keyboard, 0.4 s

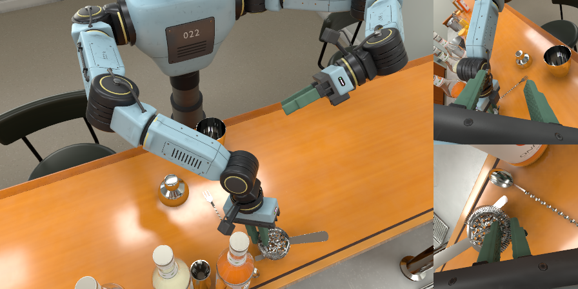R 108 789 283, 27 91 -32, -88 37 29, 15. L 154 542 479, -84 48 -24, 15 64 76, 57. Camera 1841, 1 82 57, 100 -1 0

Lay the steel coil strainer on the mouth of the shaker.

R> a15 r83 w30 i7 q10 l1 x15 L> d31 r19 s26 k9 e1 l4 x7
